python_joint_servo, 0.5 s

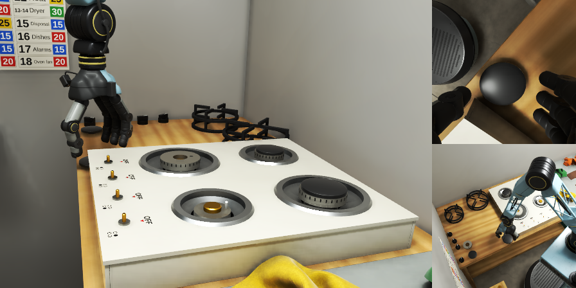R joints -25 33 -2 133 7 13 -3, 489 186 60, 1 1 -100, 94 34 1, 93, tips 0 -59 176, 30 57 178, 0 57 178, -30 57 178. Torso joints 589. Camera 110 -737 365, 60 74 -30, 78 -62 4
arm.servo_j([-0.441, 0.579, -0.040, 2.317, 0.118, 0.234, -0.051])
arm.gripper.move(0.093)
arm.move_thumb(0.000, -0.059, 0.176)
arm.move_index(0.030, 0.057, 0.178)
arm.move_middle(0.000, 0.057, 0.178)
arm.move_ring(-0.030, 0.057, 0.178)
torso.move(0.589)

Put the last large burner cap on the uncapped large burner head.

arm.servo_j([-0.428, 0.652, -0.023, 2.311, 0.123, 0.165, -0.055])
arm.move_thumb(0.000, -0.060, 0.176)
